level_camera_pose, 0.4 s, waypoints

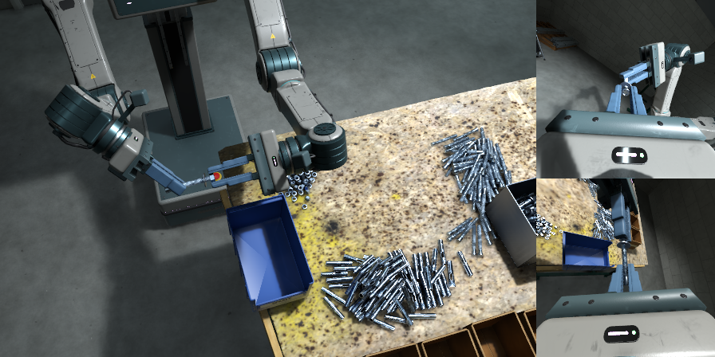R -158 720 395, 74 59 -34, 17 -64 -75, 8. L -90 717 413, -96 7 -26, -26 -53 81, 15. Camera 1999, 0 87 50, 100 0 0
R461680349574559466517436425008 L478679353404507474474447581015

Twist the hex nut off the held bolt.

R461680349573559466517436425000 L478679353404507473474444579030
